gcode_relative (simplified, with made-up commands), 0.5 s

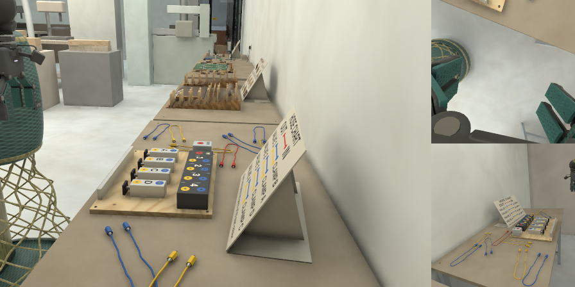R 423 -597 289, 1 0 -100, 0 -100 0, 112. Base. Camera 865 -1388 501, 3 94 -33, 100 -2 3

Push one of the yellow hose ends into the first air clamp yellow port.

G91 G1 X0.3 Y0.6 Z0.4
M100 (base) 105.6 -0.6 -0.7
